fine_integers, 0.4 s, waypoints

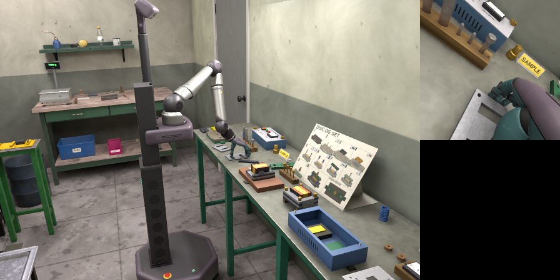R 450 27 864, 2 2 -100, 100 2 2, 83, tips 15 -3 124, 21 95 126, 4 96 125, -13 97 122, -28 97 106. Base. Camera -168 -1754 1625, 22 92 -33, 97 -25 -4
44950,2676,86392,-21940,-22424,-444,8326,1497,-276,12432,2146,9545,12584,444,9555,12516,-1282,9702,12155,-2768,9708,10610,0,0,0

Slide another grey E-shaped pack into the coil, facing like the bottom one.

44892,2664,86281,-21937,-22414,-413,6359,1496,238,12433,2145,9145,12524,435,9089,12510,-1282,9202,12155,-2768,9308,10810,1,-2,0
